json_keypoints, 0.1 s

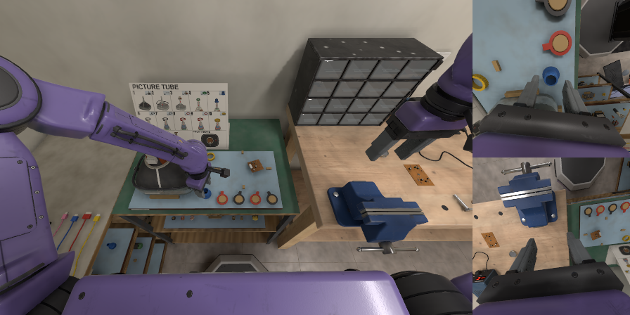R 351 -348 1098, 0 0 -100, -3 100 0, 60. L 405 117 815, 0 1 -100, -95 31 0, 48. Base. Camera 123 -1 1402, 58 -1 -81, -1 -100 0
{"right": {"points": [351.4, -348.7, 1217.6, 352.8, -388.3, 1097.5, 350.1, -308.5, 1097.6]}, "left": {"points": [404.4, 115.9, 935.2, 372.4, 127.2, 815.3, 436.8, 106.3, 815.2]}, "base": [0.0, 0.0, 0.000]}

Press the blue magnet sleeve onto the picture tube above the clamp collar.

{"right": {"points": [351.2, -348.7, 1217.7, 352.7, -388.3, 1097.6, 349.9, -308.5, 1097.8]}, "left": {"points": [404.6, 116.6, 931.8, 372.4, 127.4, 811.9, 436.7, 106.2, 811.8]}, "base": [-0.1, 0.0, 0.000]}
